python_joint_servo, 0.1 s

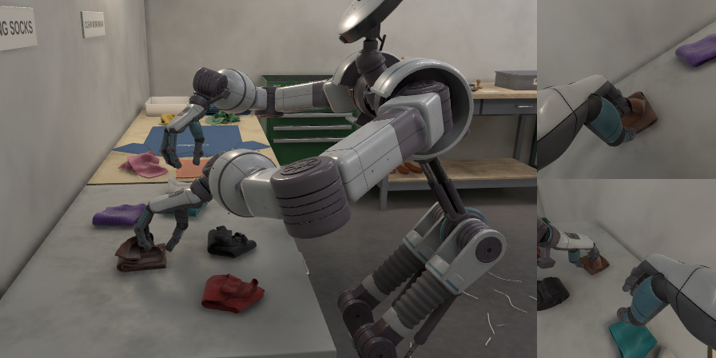R joints 95 58 -58 125 69 -71 41, 648 -137 992, -8 15 -98, 91 43 -1, 39, tips 21 28 153, 30 88 155, 5 88 154. L joints 107 48 -97 124 21 -77 91, 715 120 846, 25 2 -97, -97 -6 -25, 34, tips 21 -31 153, 30 -85 154, 6 -85 155. Torso joints 393. Base. Camera 586 1332 1394, -12 -95 -30, -99 12 1
right.servo_j([1.659, 1.009, -1.010, 2.181, 1.208, -1.245, 0.720])
right.gripper.move(0.039)
right.move_thumb(0.021, 0.028, 0.153)
right.move_index(0.030, 0.088, 0.155)
right.move_middle(0.005, 0.088, 0.154)
left.servo_j([1.874, 0.844, -1.693, 2.156, 0.364, -1.350, 1.592])
left.gripper.move(0.034)
left.move_thumb(0.021, -0.031, 0.153)
left.move_index(0.030, -0.085, 0.154)
left.move_middle(0.006, -0.085, 0.155)
torso.move(0.393)
base.move(0.000, 0.000, 0.000)

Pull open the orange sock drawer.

right.move_thumb(0.021, 0.029, 0.153)
right.move_index(0.030, 0.087, 0.154)
right.move_middle(0.005, 0.087, 0.154)
left.servo_j([1.872, 0.849, -1.688, 2.179, 0.394, -1.369, 1.587])
left.move_thumb(0.022, -0.031, 0.153)
